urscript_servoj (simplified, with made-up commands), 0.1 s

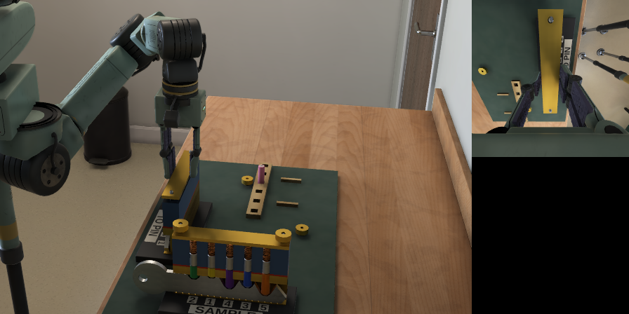R joints -59 116 55 121 49 103 24, 528 -71 162, 0 0 -100, -99 15 0, 31. Torso joints 570. Base. Camera 616 -1220 744, 1 90 -44, 100 0 2
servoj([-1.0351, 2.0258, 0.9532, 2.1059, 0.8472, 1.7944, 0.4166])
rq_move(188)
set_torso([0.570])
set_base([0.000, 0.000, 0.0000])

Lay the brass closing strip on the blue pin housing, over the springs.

servoj([-1.0357, 2.0202, 0.9615, 2.1172, 0.8551, 1.7860, 0.4140])
rq_move(209)
set_base([0.000, 0.000, 0.0001])
